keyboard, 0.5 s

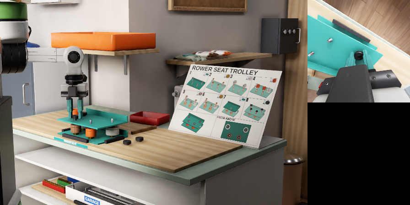R -299 356 1746, 0 100 0, -100 0 5, 27. Base. Camera 449, 0 17 98, 100 0 0

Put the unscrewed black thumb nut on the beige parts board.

> r1 q59 x12
